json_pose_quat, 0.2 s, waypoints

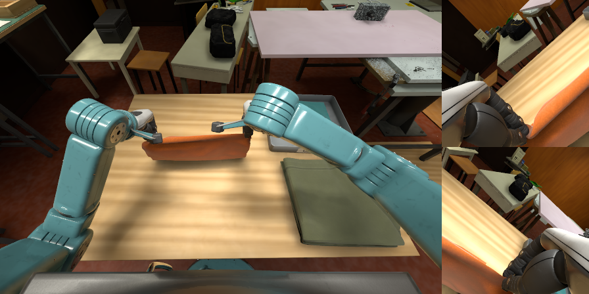R 480 -76 919, 5 0 -100, 99 -12 5, 0, tips 16 40 125, 21 52 126, 5 48 125. L 480 202 888, 5 0 -100, -100 -7 -5, 0, tips 12 -41 124, 21 -47 124, 3 -51 125. Base. Head 0 55. Camera 160 0 1302, 57 0 -82, 0 -100 0
{"right": {"position": [0.480, -0.076, 0.919], "rotation": [0.018, 0.747, 0.664, 0.018], "gripper": 0.000, "thumb": [0.016, 0.040, 0.125], "index": [0.021, 0.052, 0.126], "middle": [0.005, 0.048, 0.125]}, "left": {"position": [0.480, 0.202, 0.888], "rotation": [0.017, -0.731, 0.682, -0.016], "gripper": 0.000, "thumb": [0.012, -0.041, 0.124], "index": [0.021, -0.047, 0.124], "middle": [0.003, -0.051, 0.125]}, "base": [0.000, 0.000, 0.000], "head": [0.000, 0.961]}

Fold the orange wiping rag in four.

{"right": {"position": [0.464, -0.076, 0.906], "rotation": [0.013, 0.748, 0.664, 0.011], "thumb": [0.019, 0.075, 0.107], "index": [0.019, 0.029, 0.114], "middle": [0.005, 0.037, 0.119]}, "left": {"position": [0.465, 0.202, 0.876], "rotation": [0.012, -0.731, 0.682, -0.010], "thumb": [0.019, -0.076, 0.106], "index": [0.019, -0.027, 0.114], "middle": [0.005, -0.039, 0.118]}, "head": [-0.002, 0.960]}
